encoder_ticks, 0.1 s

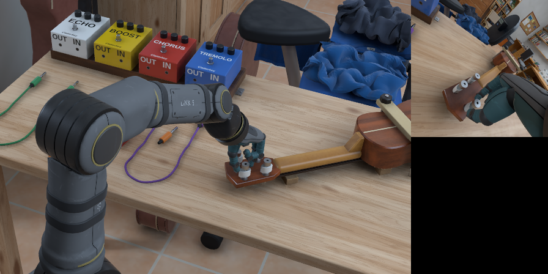R joints 8 0 12 119 -26 30 41, 482 7 76, -2 0 -100, 95 -30 -2, 10, tips 13 23 104, 13 56 106, 6 36 62. Torso joints 403. Base. Camera -300 -484 878, 62 47 -63, 63 -77 5
2137,2045,2188,3405,1749,2385,2517,10,13,23,104,13,56,106,6,36,62,403,0,0,2048

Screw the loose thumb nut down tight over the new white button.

2163,2042,2129,3405,2168,2335,1870,10,13,24,104,13,55,106,6,37,62,403,0,0,2048
